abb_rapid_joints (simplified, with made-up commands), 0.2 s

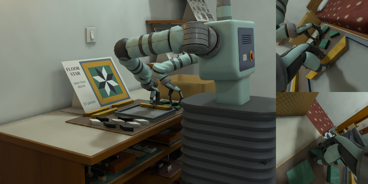R joints 61 54 -73 90 141 -126 -97, 384 -266 30, 0 0 -100, -98 -17 0, 31, tips 13 18 104, 20 61 105, 6 61 105. L joints 86 25 -97 86 104 -33 -12, 418 -93 43, 1 0 -100, 2 100 0, 20, tips 13 -23 104, 19 -56 105, 5 -56 105. Torso joints 268. Base. Camera -441 1390 423, 54 -83 -18, -84 -54 0
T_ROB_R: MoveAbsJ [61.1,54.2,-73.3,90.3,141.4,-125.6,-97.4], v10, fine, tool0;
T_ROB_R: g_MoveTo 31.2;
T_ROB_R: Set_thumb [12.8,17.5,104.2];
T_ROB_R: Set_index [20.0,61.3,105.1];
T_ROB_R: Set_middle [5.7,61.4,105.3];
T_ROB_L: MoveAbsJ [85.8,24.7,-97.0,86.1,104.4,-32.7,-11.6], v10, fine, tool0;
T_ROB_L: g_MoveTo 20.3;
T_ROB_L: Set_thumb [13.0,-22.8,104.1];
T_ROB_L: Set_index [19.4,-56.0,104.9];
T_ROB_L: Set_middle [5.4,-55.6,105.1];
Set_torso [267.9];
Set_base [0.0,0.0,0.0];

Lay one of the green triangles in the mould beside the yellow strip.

T_ROB_R: MoveAbsJ [61.0,54.0,-73.3,90.1,141.0,-125.5,-97.6], v10, fine, tool0;
T_ROB_R: g_MoveTo 31.6;
T_ROB_R: Set_thumb [12.9,17.0,104.3];
T_ROB_R: Set_middle [5.5,62.1,105.9];
T_ROB_L: MoveAbsJ [85.7,24.3,-97.0,85.6,104.4,-32.7,-11.6], v20, fine, tool0;
T_ROB_L: g_MoveTo 5.6;
T_ROB_L: Set_thumb [14.0,-36.9,100.0];
T_ROB_L: Set_index [18.7,-49.2,103.1];
T_ROB_L: Set_middle [4.6,-47.1,102.1];
Set_base [0.0,-0.1,0.0];
